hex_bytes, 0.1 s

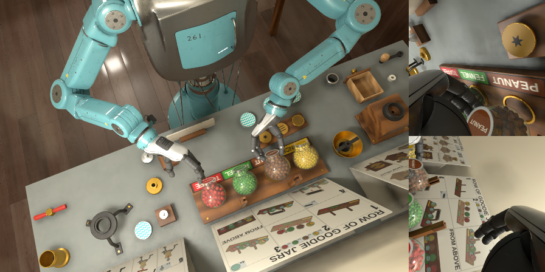R -97 810 183, 26 77 -58, 87 -45 -20, 87, tips 15 -4 124, 21 97 126, 4 98 125. L 166 911 272, 33 47 -82, 89 -45 11, 42, tips 16 -17 124, 21 -74 125, 4 -74 126. Base. Camera 1853, -5 94 35, 100 6 0

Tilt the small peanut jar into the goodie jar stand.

80080080080080080019480080080080080080080080080082E7D68247EC7977F8B6A800800800800800800800800800800800800
